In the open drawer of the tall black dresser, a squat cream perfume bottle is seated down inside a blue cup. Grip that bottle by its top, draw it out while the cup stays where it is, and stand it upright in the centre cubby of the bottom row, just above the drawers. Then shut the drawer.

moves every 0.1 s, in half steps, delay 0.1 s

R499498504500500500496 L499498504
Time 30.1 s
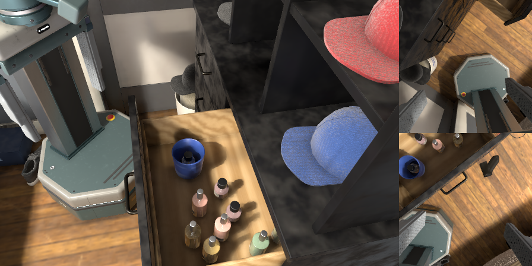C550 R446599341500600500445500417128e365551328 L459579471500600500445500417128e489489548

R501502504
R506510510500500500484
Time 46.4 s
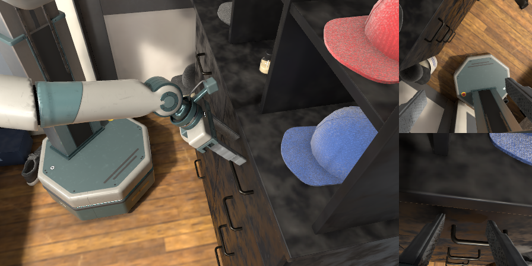C550 R527663370568573506514495401080e404589341 L460579472500600500445500416128e489489548

R402474481
R417478484500500500500
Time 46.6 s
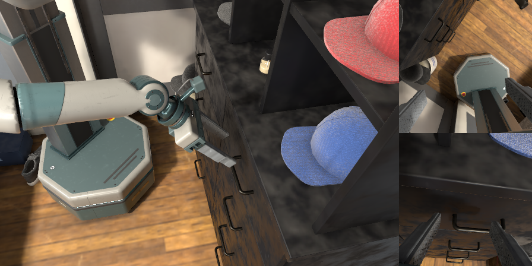C550 R519661369568573505513495401080e398588338 L459579472500600500445500416128e489489548

R441484490
R466490496
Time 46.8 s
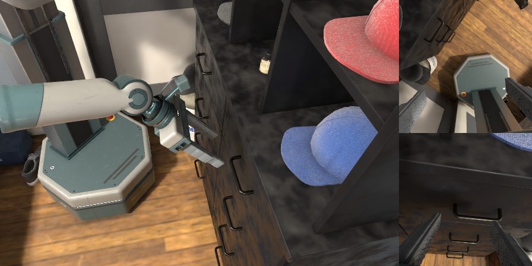C550 R512659367568573505513495401080e391587335 L459579471500600500445500417128e489489548

hold
hold
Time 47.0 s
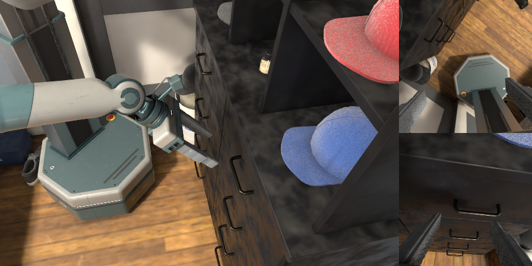C550 R510658367568573505513495401080e388587334 L459579471500600500445500417128e489489548

hold
hold
hold
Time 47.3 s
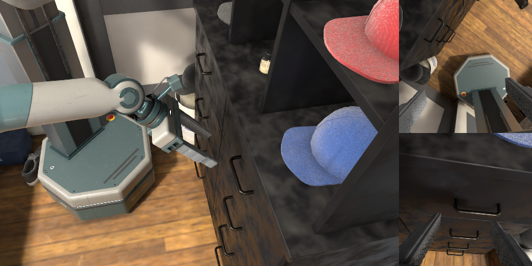C550 R510658367568573505513495401080e387587333 L459579471500600500445500417128e489489548

hold
hold
R499500504
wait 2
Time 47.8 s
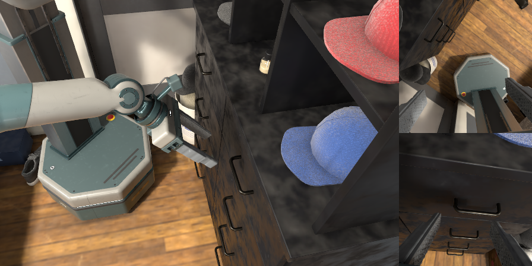C550 R510658367568573505513495401080e387587333 L459579471500600500445500417128e489489548

hold
hold
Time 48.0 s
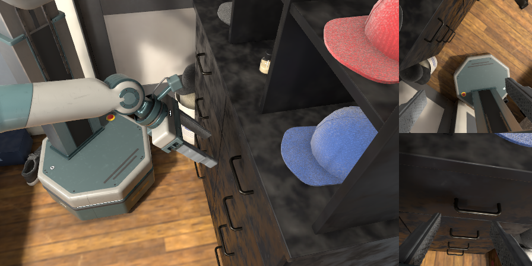C550 R510659367568573505513495401080e387587333 L459579472500600500445500417128e489489548

hold
hold
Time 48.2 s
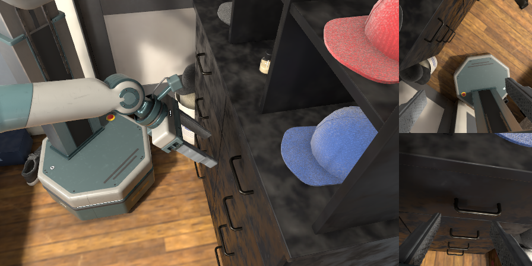C550 R510659367568573505513495401080e387587333 L459579472500600500445500416128e489489548

hold
hold
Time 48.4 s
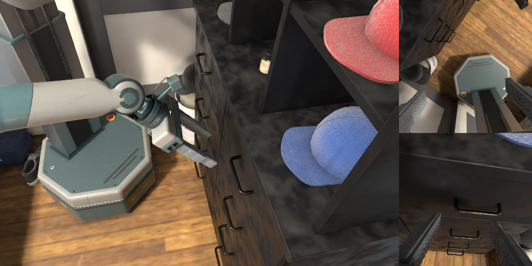C550 R510659367568573505513495401080e387587333 L459579472500600500445500416128e489489548

hold
hold
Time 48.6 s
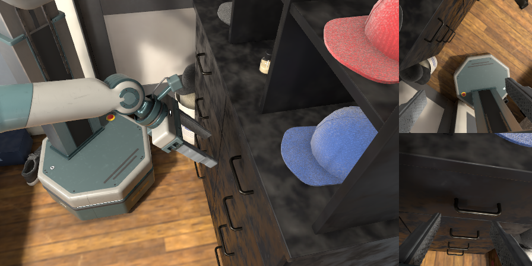C550 R510659367568573505513495401080e387587333 L459579472500600500445500416128e489489548

done
